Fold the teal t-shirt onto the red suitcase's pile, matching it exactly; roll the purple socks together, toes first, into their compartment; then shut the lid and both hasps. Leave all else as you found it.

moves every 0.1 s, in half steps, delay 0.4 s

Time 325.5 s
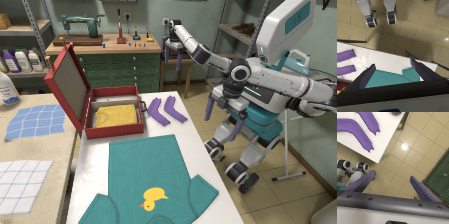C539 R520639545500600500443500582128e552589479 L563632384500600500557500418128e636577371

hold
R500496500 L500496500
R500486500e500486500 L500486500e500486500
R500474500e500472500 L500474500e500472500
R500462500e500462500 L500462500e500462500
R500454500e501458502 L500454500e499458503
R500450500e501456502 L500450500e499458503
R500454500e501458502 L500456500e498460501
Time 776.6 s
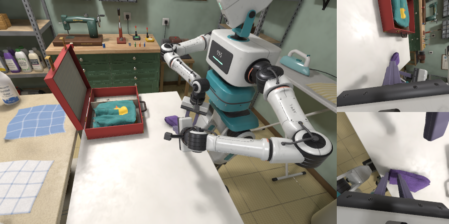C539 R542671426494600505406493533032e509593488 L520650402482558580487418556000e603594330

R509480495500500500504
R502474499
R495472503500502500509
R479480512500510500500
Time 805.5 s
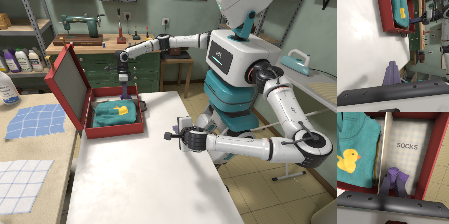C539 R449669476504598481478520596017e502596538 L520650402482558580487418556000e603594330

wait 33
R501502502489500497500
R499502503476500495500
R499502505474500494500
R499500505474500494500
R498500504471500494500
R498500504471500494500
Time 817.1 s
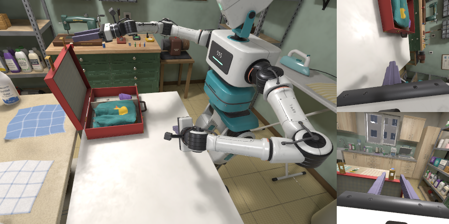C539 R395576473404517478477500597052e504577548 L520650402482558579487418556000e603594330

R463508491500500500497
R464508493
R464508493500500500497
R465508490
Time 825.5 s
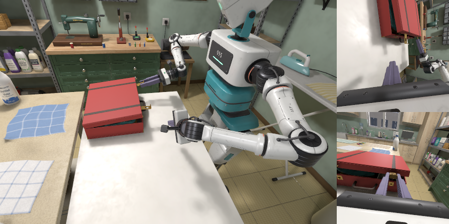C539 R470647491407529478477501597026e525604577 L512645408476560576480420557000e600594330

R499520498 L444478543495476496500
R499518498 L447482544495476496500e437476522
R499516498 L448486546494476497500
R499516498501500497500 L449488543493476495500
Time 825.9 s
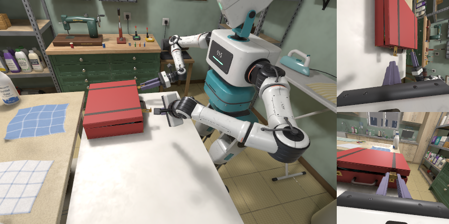C539 R471652491407529478477501597026e526607576 L499638418465565568469424557000e588592332

R499516498 L450490542493476495500
R498516497 L452494541494476497500
R496512498 L455496542495476496500
R496510498 L458498543495476496500
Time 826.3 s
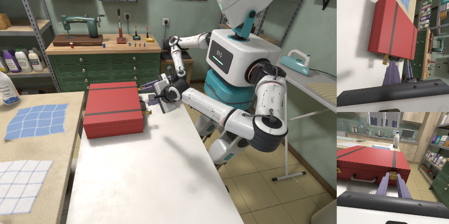C539 R471655491407529478477501597026e526609575 L487634428456569558457427554000e573587337

R495512496 L459500542494478497500
R494514497e491502489 L462506542496486498500e450488549
R494512497 L464508546
R491510496 L466512545
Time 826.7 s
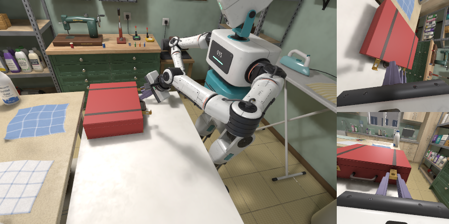C539 R471658491407530478477500597026e526610575 L477632438449573546445432548000e559583346

R491510496 L469520546
R491510496 L469528546
R491508496 L470532545
R491506496 L472536544
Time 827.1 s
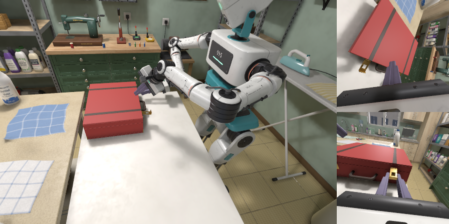C539 R470660490407530478477500597026e525610574 L469634448447575540441434545000e548581357

R491504496 L476534539
L486522524
L495506507
hold
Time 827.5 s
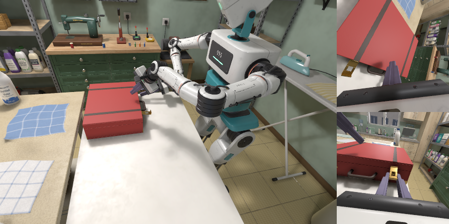C539 R469662490407531478477500597026e525611573 L462640458447575540441434545000e541585367

hold
L500506500
R496500498500502500512 L500510500
L500512500
R499500498 L500512500e500498500
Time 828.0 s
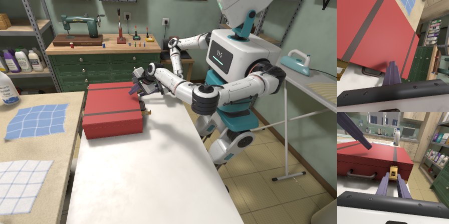C539 R468663490407531478477500597026e525611573 L459644462447575540441433545000e538588373

R510496501501500495500 L500510500
R523494503503500489500 L497508499
R532490507503500489500 L500508500
R536488507503500489500 L500508500
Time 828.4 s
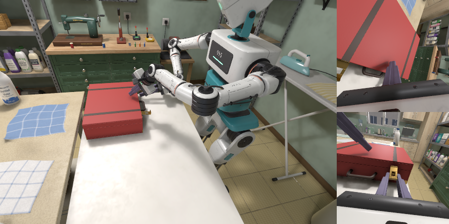C539 R468663490407530479478500597026e524611572 L460645462447575540441433545000e538589373

R534490508502500487500 L500506500
R528494505502500487497 L500504500
R521496504502500487500e498484504 L500506500
R516498504502500487500 L500508500
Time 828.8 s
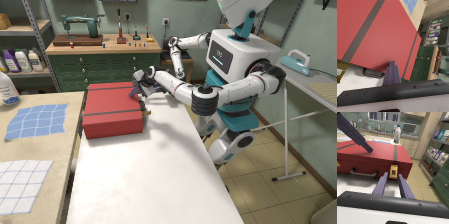C539 R472661491409536479477500597038e525610574 L459647462447575540441433545000e538589373

R508498502502500492500
L500508500
R497500499501500497497
hold
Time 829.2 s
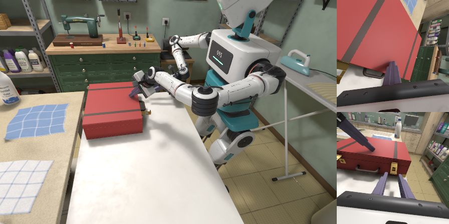C539 R479660492413545480477501597038e526607577 L459648462447574540441433545000e538590373

R500502500500500500497
R501502502500500500500
R498502501501500497497
hold
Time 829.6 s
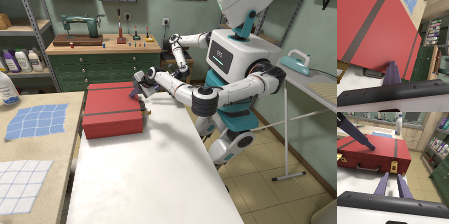C539 R480659492415549480477500597032e526605577 L459648462446574540441433545000e538590373

R496502500500500500497
R493504500
R489506497500500500497
R488506495
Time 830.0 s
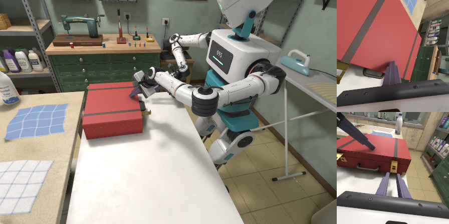C539 R480659492415550480477500597026e526605577 L459648462446574540441433545000e538590373

R492504498500500500497
hold
R498502501500500500497
hold
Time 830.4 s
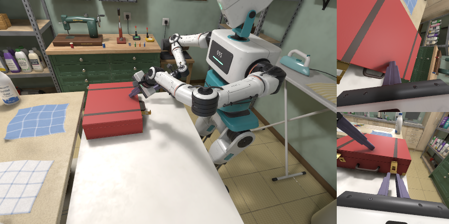C539 R478660492415550480477500597020e526605577 L459648462446574540441433545000e538590373

R498500501500500500497
hold
R499500498500500500497
hold
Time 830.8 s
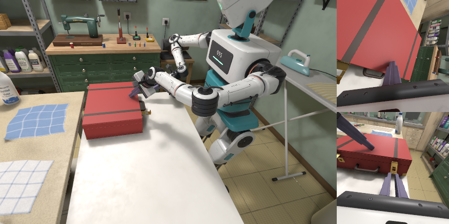C539 R477661492415550480477500597014e525605576 L459648462446574540441433545000e538590373

R497502499500500500497
R493502500
R487502498
R485504497
